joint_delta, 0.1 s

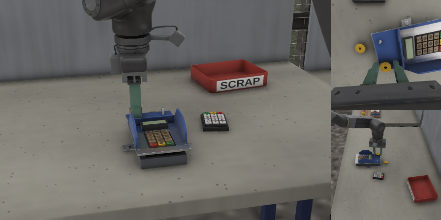R joints -14 42 70 0 69 -44, 625 75 56, 0 0 -100, -85 53 0, 35. Torso joints 384. Base. Camera -78 519 390, 74 -55 -38, -60 -80 -1

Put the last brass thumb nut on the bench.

R501501498501502774500 B500500500
